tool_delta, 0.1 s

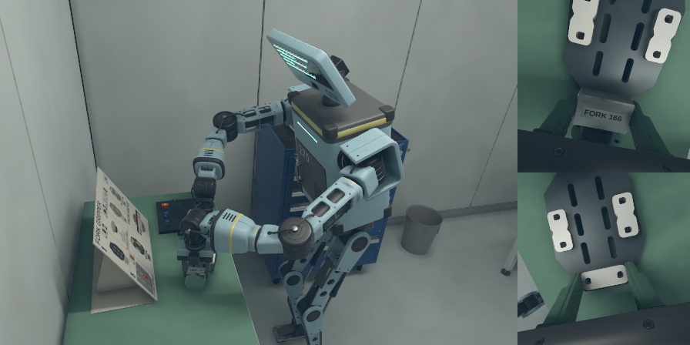R -142 983 1145, 1 92 -38, -100 1 2, 53. L -145 978 995, 1 100 2, 100 -1 -2, 60. Camera 1008, 3 51 86, 100 -6 0

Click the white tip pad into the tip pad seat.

R501501497500500500490 L500500500500499500490
